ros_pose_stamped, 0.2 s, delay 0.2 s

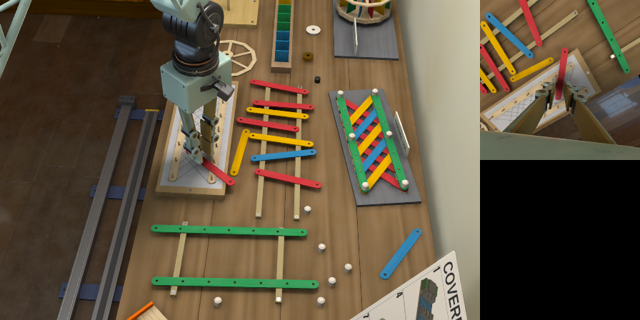R 385 606 59, 0 0 -100, -65 -76 0, 22. Camera 554 -377 1079, -6 68 -73, 100 8 0
pose: {position: {x: 0.3853, y: 0.6055, z: 0.0595}, orientation: {x: 0.937, y: -0.349, z: -0.001, w: 0.000}}
gripper: {position: 0.0215}

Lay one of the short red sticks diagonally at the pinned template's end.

pose: {position: {x: 0.3845, y: 0.6058, z: 0.0424}, orientation: {x: 0.937, y: -0.350, z: -0.001, w: -0.001}}
